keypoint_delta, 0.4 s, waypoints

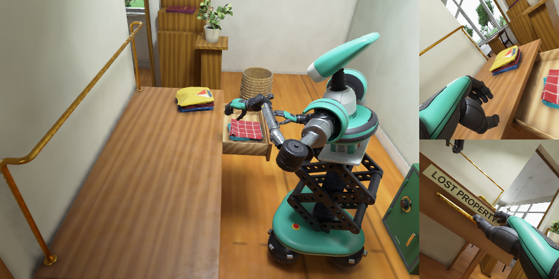R 450 1059 1636, -79 62 5, -61 -79 4, 43, tips 73 74 96, 26 132 108, 4 132 120, -15 115 119, -35 98 103. L 145 794 1298, -24 94 24, 67 34 -66, 34, tips 15 -22 124, 21 -71 125, 4 -71 125, -12 -72 122, -28 -73 109. Base. Camera 1737, 1 59 81, 100 -2 0

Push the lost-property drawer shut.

R499499500481476502520526499t486523486i499468511m501499500r498520488l495522484 L499501501504501497499498503t500500500i500501501m500499500r500500500l500500500 B500500500
